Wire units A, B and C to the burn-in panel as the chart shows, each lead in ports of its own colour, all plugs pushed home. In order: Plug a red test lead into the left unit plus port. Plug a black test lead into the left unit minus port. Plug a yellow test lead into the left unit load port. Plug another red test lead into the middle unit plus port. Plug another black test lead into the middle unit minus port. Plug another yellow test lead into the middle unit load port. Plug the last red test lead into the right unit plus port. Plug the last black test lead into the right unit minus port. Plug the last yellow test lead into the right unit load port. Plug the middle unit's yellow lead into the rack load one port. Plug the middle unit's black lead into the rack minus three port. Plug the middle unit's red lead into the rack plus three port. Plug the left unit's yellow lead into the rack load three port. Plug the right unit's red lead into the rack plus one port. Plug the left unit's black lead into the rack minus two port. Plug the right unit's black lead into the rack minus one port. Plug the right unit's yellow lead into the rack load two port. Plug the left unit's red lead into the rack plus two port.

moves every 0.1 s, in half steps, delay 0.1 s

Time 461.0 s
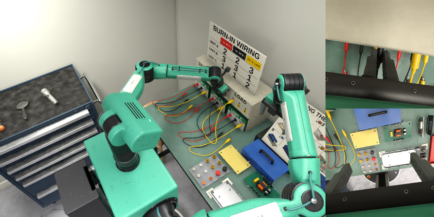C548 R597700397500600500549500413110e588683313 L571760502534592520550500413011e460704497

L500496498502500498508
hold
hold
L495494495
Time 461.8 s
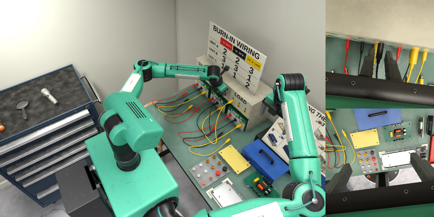C548 R597700397500600500549500413110e588684313 L567755500535591521550500413019e454701499

L397490508489500523500
L391496509485500526500
L390500510485500526500
L393502509485500526500
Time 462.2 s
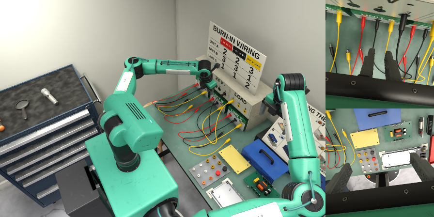C548 R597700397500600500549500413110e588684313 L546753502520597512550500414019e440699501

L411500507488498521500e456494503
L433500504491500516500e472492502
L463498500
L487500499499500504500
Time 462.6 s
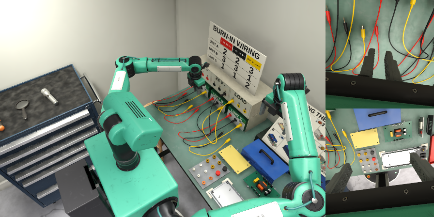C548 R597700397500600500549500413110e588683313 L530754504508600505550500414019e432698502

hold
hold
L516516507503494495481
L532540514508488488500
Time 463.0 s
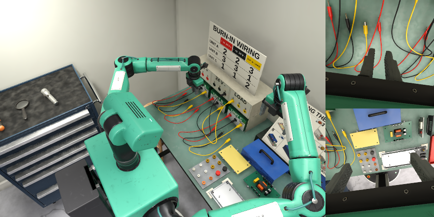C548 R597701397500600500549500413110e588683313 L530754504507600505551501414019e433698502

L531570512513482483500
L520590506516478480500
L506602501518478478500
L500604498518478478500e493534497
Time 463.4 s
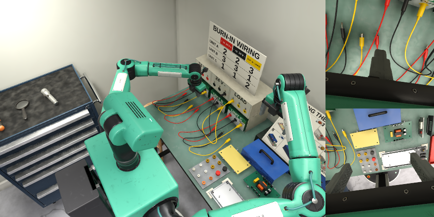C548 R597701397500600500549500413110e588683313 L535770507517597516562501422000e433705501

L497602497518478478500
L499594496516482480500
L497578497510488488500
L498558498
